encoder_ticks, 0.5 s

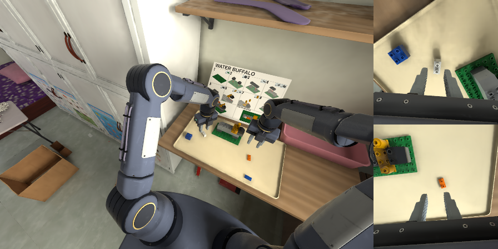R joints -16 33 -3 96 -22 57 37, 480 -133 955, 1 0 -100, -18 -98 0, 31. L joints -13 46 -1 87 -24 54 74, 522 115 893, 0 0 -100, 73 -69 0, 31. Torso joints 511. Base. Camera 44 28 1519, 58 23 -78, 37 -93 0
1865,2426,2018,3137,1802,2700,2465,31,1897,2570,2034,3039,1779,2661,2890,31,511,0,0,2048

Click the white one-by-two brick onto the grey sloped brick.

1938,2335,2037,3257,1774,2660,2275,31,1896,2579,2033,3038,1778,2653,2893,31,511,0,0,2048
